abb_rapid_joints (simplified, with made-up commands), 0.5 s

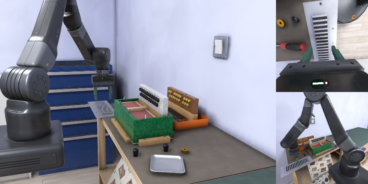R joints -54 41 93 0 45 144, 390 341 61, 0 0 -100, -100 0 0, 66. Torso joints 487. Base. Camera 161 -893 387, 32 92 -23, 95 -32 1
MoveAbsJ [-53.9,41.3,93.3,-0.2,45.1,143.8], v10, fine, tool0;
g_MoveTo 65.8;
Set_torso [486.9];
Set_base [0.0,0.0,0.0];

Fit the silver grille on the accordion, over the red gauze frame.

MoveAbsJ [-54.0,43.0,93.5,-0.2,43.3,144.0], v20, fine, tool0;
